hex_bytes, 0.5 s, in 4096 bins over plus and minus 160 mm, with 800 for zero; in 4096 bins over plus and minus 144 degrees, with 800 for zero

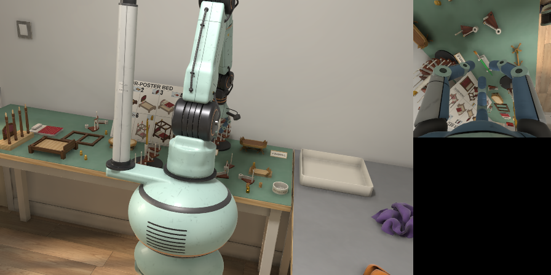R 86 597 1484, 1 96 27, -91 12 -40, 31, tips 0 -24 147, 20 12 147, -20 12 147. Base. Camera 795, 3 39 92, 100 -8 0

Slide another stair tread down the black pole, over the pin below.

B533FF9307AD8A9855C73800800800800800800800800800800800800
